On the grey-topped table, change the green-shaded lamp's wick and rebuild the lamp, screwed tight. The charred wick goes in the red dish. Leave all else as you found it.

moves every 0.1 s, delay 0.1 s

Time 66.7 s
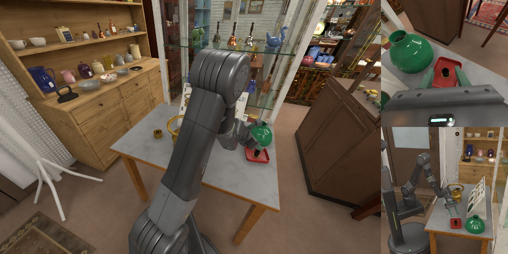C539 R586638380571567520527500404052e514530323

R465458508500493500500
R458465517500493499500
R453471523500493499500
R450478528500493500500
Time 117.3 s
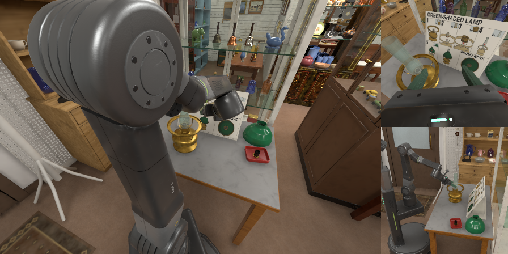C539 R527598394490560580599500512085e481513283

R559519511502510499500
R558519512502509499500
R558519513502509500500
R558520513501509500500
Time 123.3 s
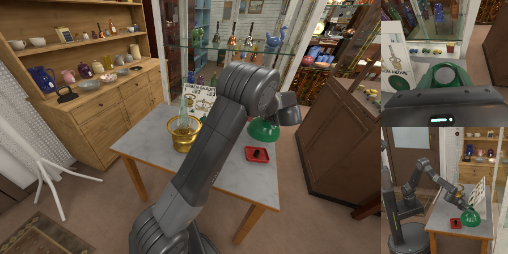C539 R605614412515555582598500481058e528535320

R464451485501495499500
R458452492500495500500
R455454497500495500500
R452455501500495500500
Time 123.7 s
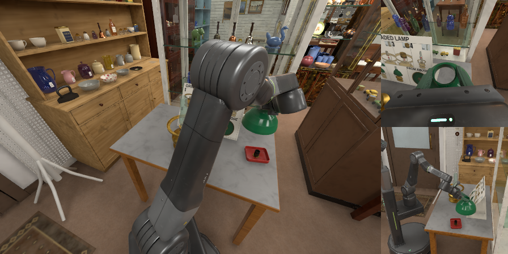C539 R589594406510555583599500489058e514524310

R450457503500495500500
R450459505500495500500
R449461505501496500500
R448462506501495500500
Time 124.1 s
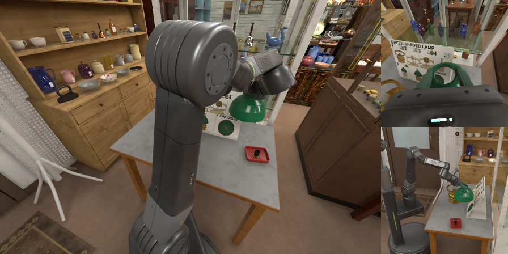C539 R568575407504555583600499496058e499517301

R447462507500495500500
R446465508500494500500
R445467507501494500500
R444469506501493500500
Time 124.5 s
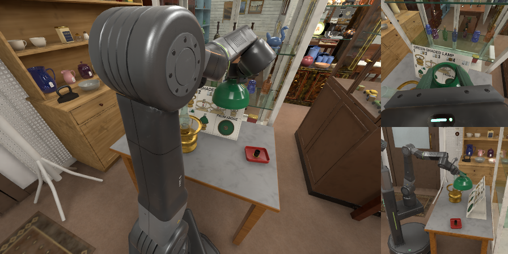C539 R545560411497555583600499504058e487514292

R442471505500493500500
R439477502500492500500
R438483498501490500500
R439493492501490500500
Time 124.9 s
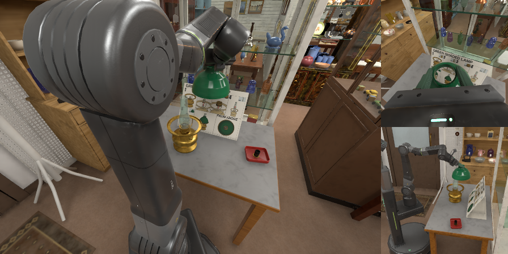C539 R519549413488555583599499515058e480513284

R442504487500490500500
R450515487500491500500
R461524490500493501500
R474533493500495501500
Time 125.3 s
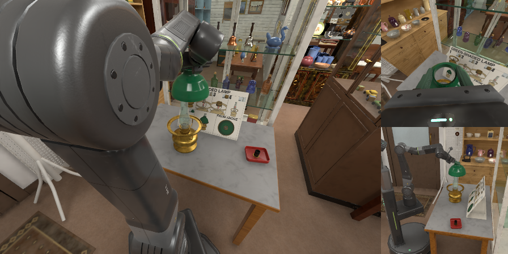C539 R495553408477555580596499528058e477513274

R484536496500497500500
R493534498500498500500
R498531499
R500525499
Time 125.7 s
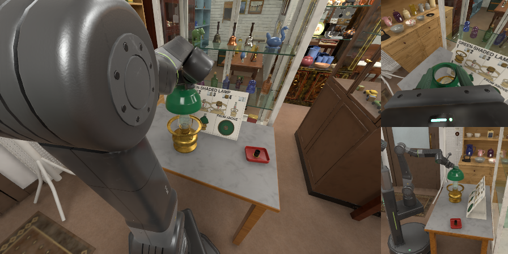C539 R489568407473554579595500532058e477513273

R500520499
R500513499
R500508499
R500503499
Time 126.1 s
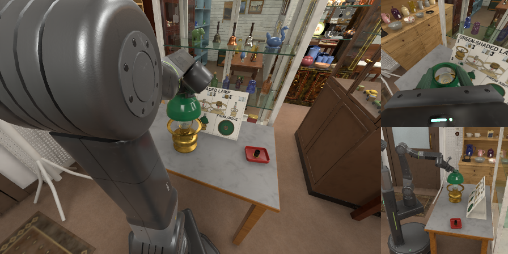C539 R489576407473555579595500532058e478513276

R500501499
hold
hold
R500503499
R500508498
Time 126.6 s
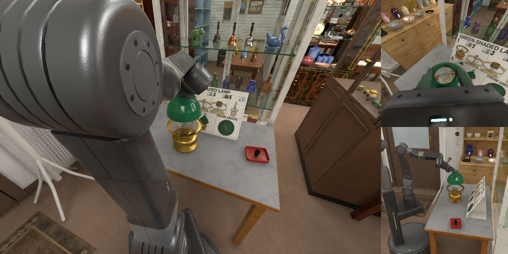C539 R489577407473555579595500532058e478513277

R500513498
R500517499
R500519499
R500520499
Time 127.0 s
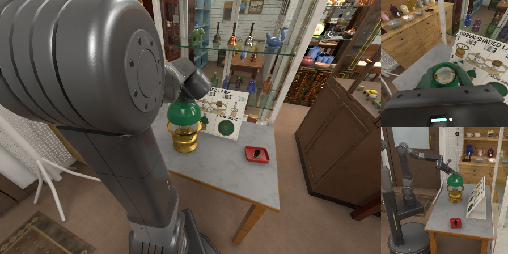C539 R489583407473555579595500532058e478513279

R500519499
R499520499
R499518499
R500516499
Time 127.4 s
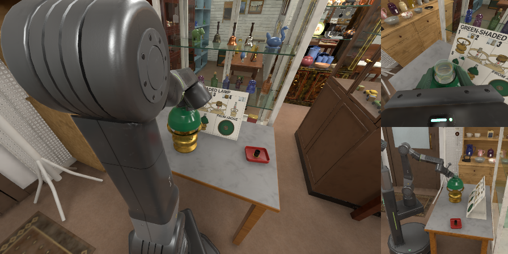C539 R489592407473555579595500532058e479513283

R500512499
R499507499
hold
R500500499
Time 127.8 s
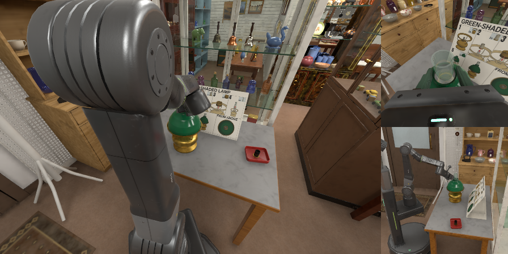C539 R489598406473555579595500532058e480513286

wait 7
R500500499500500500540
R500500499500500500540
R500500499500500500540
R500500499500500500540
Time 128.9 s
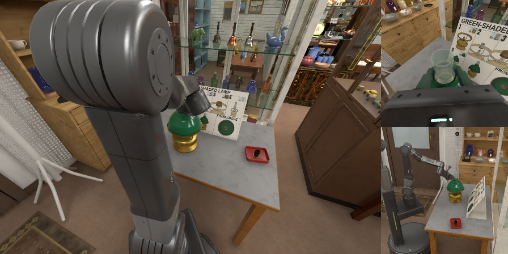C539 R490599407473555579595500532058e480513287

R499500499500500500534
hold
hold
hold
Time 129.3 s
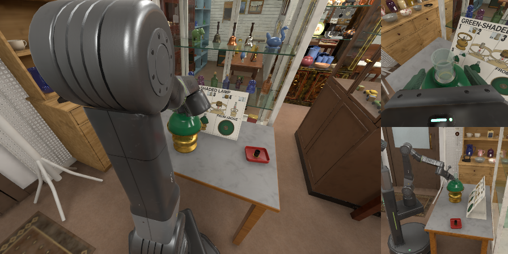C539 R489599406473555579595500532100e480513287

R501497497
R503492492
R505485484
R507479476
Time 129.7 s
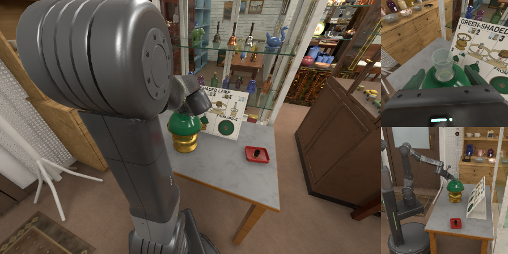C539 R490596404473555579595500532100e480513284

R509473470
R511470467
R510472469
R508477474
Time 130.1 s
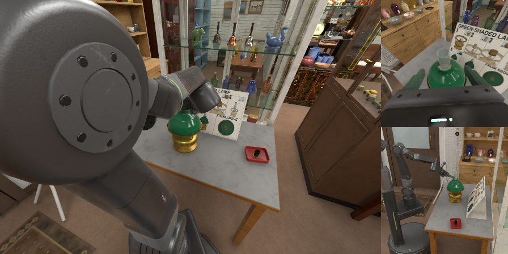C539 R495584391473554580595500532100e475513269

R506483481
R504488487
R502493493
R501497497
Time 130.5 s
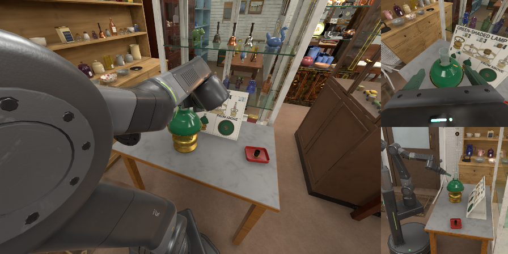C539 R497578383473555579595500532100e471514259

hold
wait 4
R500500501
hold
hold
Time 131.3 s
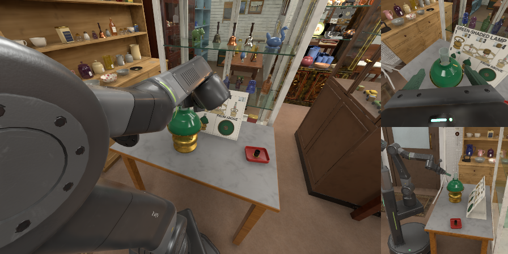C539 R498577383473555579595500532100e470515259

hold
hold
hold
hold
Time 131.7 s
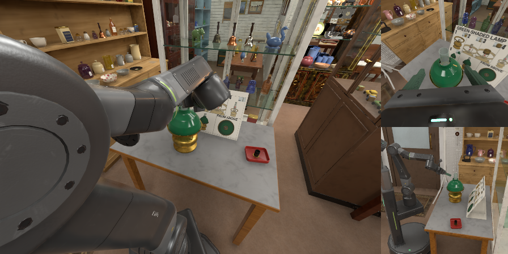C539 R498577383473555579595500532100e470515259

hold
hold
hold
hold
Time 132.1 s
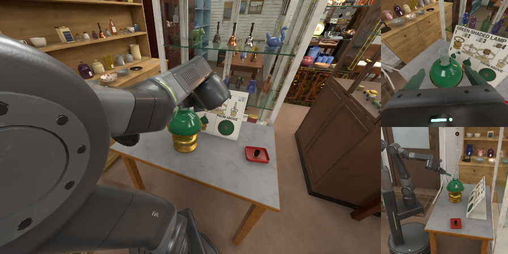C539 R498577383473555579595500532100e470515259

done
